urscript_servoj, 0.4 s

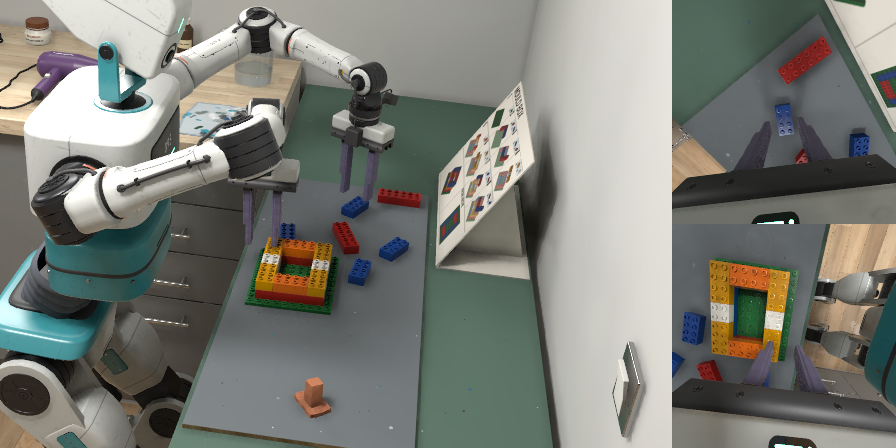R joints 117 2 -101 104 -67 74 7, 317 62 69, 2 0 -100, -100 0 -2, 38. L joints 116 54 -115 94 -76 85 97, 484 320 61, 0 0 -100, 87 -49 0, 48. Torso joints 288. Base. Camera 517 -1508 1024, -3 87 -50, 99 9 9
servoj([2.0434, 0.0274, -1.7688, 1.8216, -1.1640, 1.2956, 0.1216]) # right
rq_move(179) # right
servoj([2.0165, 0.9399, -2.0117, 1.6387, -1.3199, 1.4816, 1.6944]) # left
rq_move(159) # left
set_torso([0.288])
set_base([0.000, 0.000, 0.0000])

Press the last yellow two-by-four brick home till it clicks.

servoj([2.0466, 0.0364, -1.7524, 1.8086, -1.1348, 1.3207, 0.1003]) # right
servoj([1.9717, 0.9464, -2.0227, 1.6561, -1.3537, 1.4307, 1.7066]) # left
rq_move(169) # left
set_torso([0.287])
set_base([0.000, 0.000, 0.0002])
